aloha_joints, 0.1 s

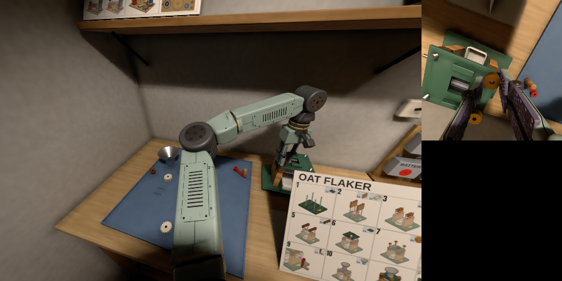R joints -12 105 77 86 75 104 96, 681 -293 171, 0 0 -100, -12 99 0, 26. Torso joints 602. Base. Camera 245 1 550, 83 1 -56, 1 -100 0
[-0.208, 1.837, 1.343, 1.495, 1.317, 1.812, 1.672, 0.22, 0.602, 0.000, 0.000, 0.000]

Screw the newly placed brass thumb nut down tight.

[-0.211, 1.845, 1.348, 1.497, 1.308, 1.806, 2.187, 0.18, 0.601, 0.000, 0.000, 0.000]
